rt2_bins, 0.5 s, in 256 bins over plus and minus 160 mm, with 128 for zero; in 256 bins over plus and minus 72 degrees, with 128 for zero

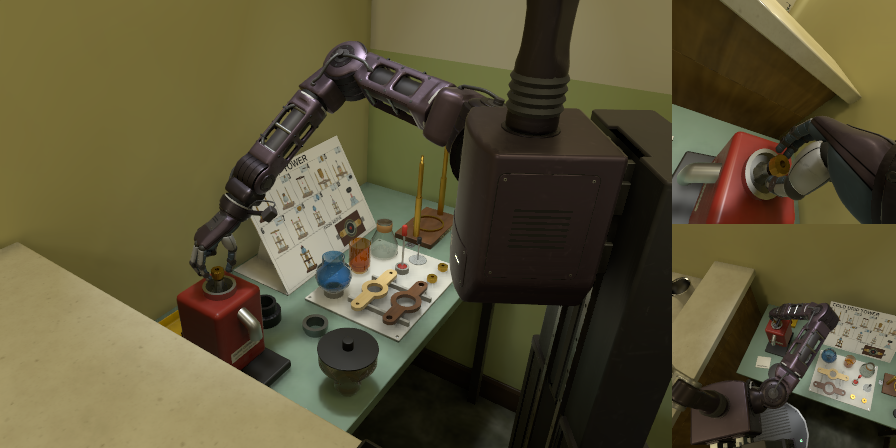R 529 -211 249, 0 0 -100, 84 54 0, 30, tips 12 18 104, 20 60 106, 5 60 105, -9 34 55, -18 33 50. Base. Camera 245 653 860, 6 -86 -50, -100 -6 0

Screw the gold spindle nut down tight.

0 129 127 128 128 128 179 162 128 128 128 128 128 128 128 128 128 128 128 128 128 128 128 128 128 128
